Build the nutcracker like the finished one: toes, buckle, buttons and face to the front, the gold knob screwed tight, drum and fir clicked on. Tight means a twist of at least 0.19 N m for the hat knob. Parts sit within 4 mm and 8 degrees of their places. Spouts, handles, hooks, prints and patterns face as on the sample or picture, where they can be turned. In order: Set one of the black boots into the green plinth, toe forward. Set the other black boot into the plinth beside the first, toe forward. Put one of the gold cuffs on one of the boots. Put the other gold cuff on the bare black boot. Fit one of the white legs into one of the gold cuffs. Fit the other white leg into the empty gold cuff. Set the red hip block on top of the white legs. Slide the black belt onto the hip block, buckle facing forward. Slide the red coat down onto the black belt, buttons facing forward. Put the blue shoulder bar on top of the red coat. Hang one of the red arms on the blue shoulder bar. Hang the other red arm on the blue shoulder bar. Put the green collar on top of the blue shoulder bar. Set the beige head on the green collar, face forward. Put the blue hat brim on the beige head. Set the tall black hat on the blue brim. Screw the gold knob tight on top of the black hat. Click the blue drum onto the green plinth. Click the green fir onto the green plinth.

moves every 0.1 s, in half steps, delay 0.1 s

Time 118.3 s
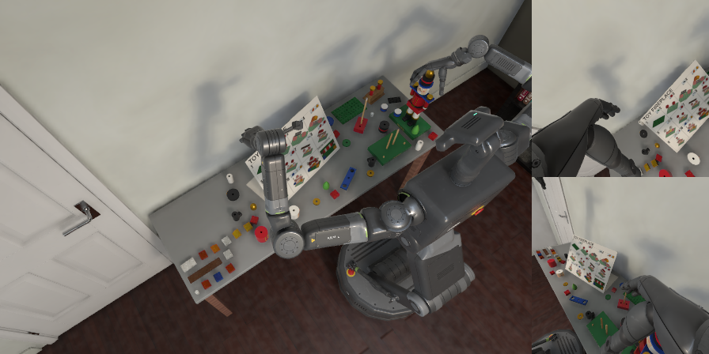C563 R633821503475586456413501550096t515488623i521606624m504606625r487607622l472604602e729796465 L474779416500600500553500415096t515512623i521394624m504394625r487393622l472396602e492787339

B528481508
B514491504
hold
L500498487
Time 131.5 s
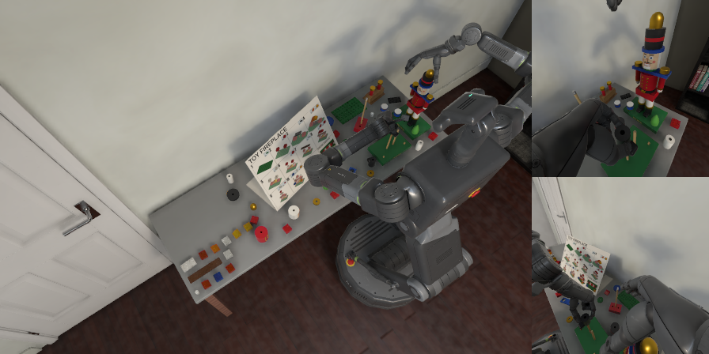C563 R631820514476586456412500548096t515488623i521606624m504606625r487607622l472604602e727796483 L611872489550586502504500400015t515474624i515433625m507455565r490457557l478459552e522831417

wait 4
L501502496
L503506497498500499500
L503510497
L501510498
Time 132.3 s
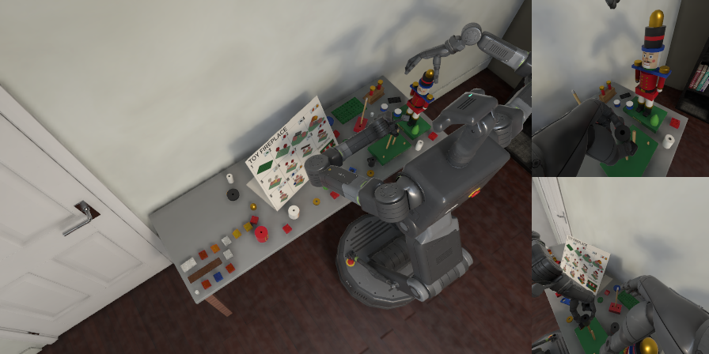C563 R631820514476586456412500548096t515488623i521606624m504606625r487607622l472604602e727796483 L611873489550586501504499400015t515474624i515433625m507455565r490457557l478459552e523831418

L499512497
L499512497
L499510497
L499508497
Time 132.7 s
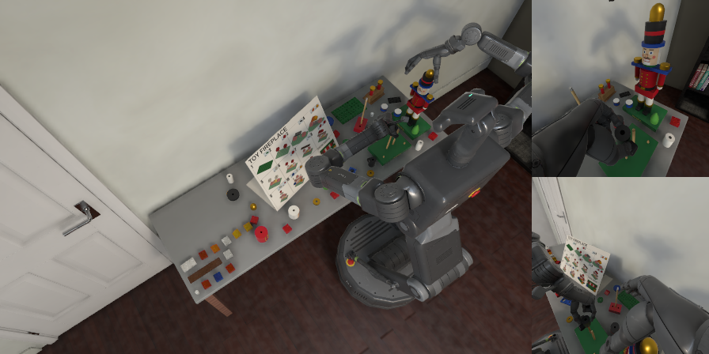C563 R631820514476586456413500548096t515488623i521606624m504606625r487607622l472604602e727796483 L611875489550586501504499400015t515474624i515433625m507455565r490457557l478459552e523833417

L499504497
hold
hold
L499536497
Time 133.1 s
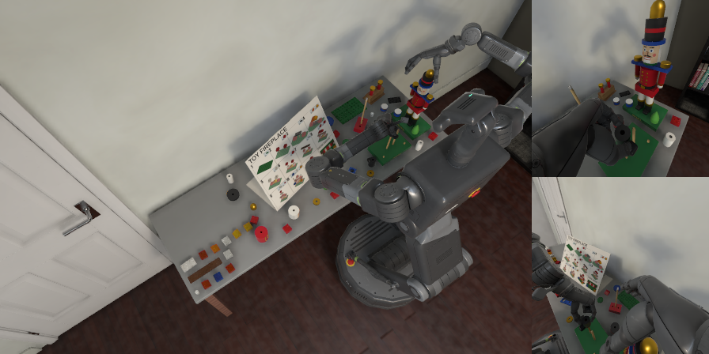C563 R631820514476586456412500548096t515488623i521606624m504606625r487607622l472604602e727796483 L611877489550586501504499400015t515474624i515433625m507455565r490457557l478459552e524833417

L499574497
L499600496t501493498i501508498r500501501e525544483
L501596498i501507499e526540485
L501598498e530540487
